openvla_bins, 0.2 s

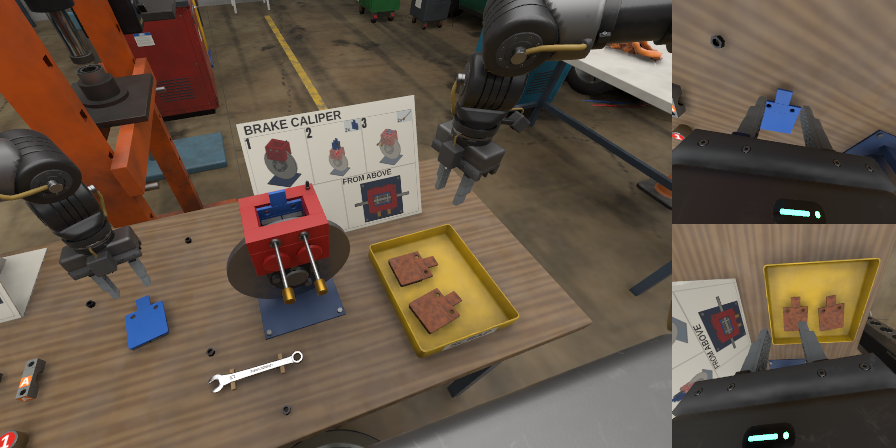R 220 -65 592, 0 66 76, 48 66 -58, 40. L -417 124 622, 8 76 64, 88 -36 32, 48. Base. Camera 616, 0 -66 -75

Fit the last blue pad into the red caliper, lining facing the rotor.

128 128 128 128 128 128 92 129 136 134 128 128 128 104 128 128 128
